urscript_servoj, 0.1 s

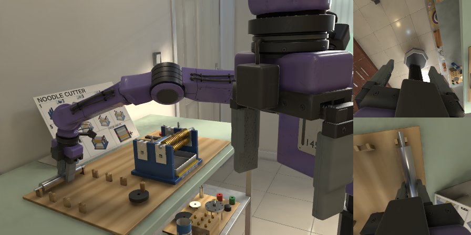R joints 103 17 -44 45 56 -63 -60, 599 -617 35, 14 -22 -97, 51 -82 26, 28. L joints 151 32 51 97 -8 -107 80, 462 157 317, 0 0 -100, 0 -100 0, 94. Torso joints 743. Base. Camera 673 349 456, -44 -86 -26, -89 46 -4
servoj([1.8062, 0.3049, -0.7634, 0.7808, 0.9692, -1.0970, -1.0458]) # right
rq_move(180) # right
servoj([2.6312, 0.5668, 0.8890, 1.6849, -0.1446, -1.8705, 1.3897]) # left
rq_move(0) # left
set_torso([0.743])
set_base([0.000, 0.000, 0.0000])

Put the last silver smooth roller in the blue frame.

servoj([1.9191, 0.2583, -0.7997, 0.9173, 0.9779, -1.1049, -1.0975]) # right
rq_move(255) # right
servoj([2.6364, 0.5734, 0.8881, 1.6919, -0.1454, -1.8706, 1.3906]) # left
set_base([0.000, 0.000, -0.0005])
